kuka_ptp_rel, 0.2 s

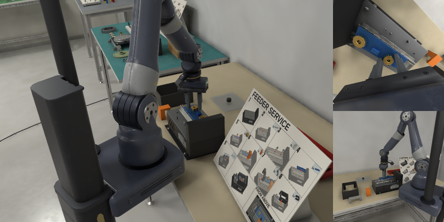R joints -15 28 111 0 41 166, 392 90 974, 0 0 -100, -48 88 0, 35. Torso joints 582. Base. Camera -449 -792 1629, 54 69 -48, 75 -66 -10

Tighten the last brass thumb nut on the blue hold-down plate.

PTP_REL {A1 -0.05, A2 0.05, A3 -0.08, A4 -0.02, A5 0.12, A6 -0.88}
GRIP(41.4)
